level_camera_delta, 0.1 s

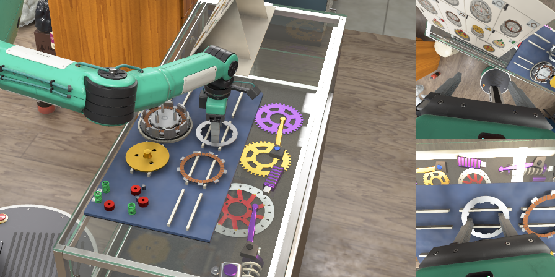R 44 1141 1376, 0 100 0, -12 0 -99, 60. L -61 865 1791, 0 100 0, 0 0 -100, 110. Base. Camera 1170, 1 65 76, 100 -2 0

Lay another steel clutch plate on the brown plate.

R500498500500500500503 L500500500 B500500500
